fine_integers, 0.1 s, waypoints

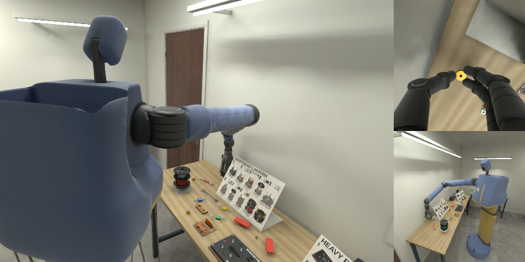R 928 -399 916, 1 0 -100, -92 40 -1, 14, tips 0 -18 176, 15 18 177, -15 18 177. Base. Camera -627 -501 1780, 92 21 -32, 23 -97 3
92792,-39930,91583,-17219,26238,-94,1357,0,-1824,17570,1517,1773,17717,-1517,1792,17721,0,0,0

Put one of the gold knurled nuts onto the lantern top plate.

92835,-39035,93677,-18307,25171,-462,25,0,-1221,17359,1517,1244,17550,-1517,1266,17554,-8,-7,-6
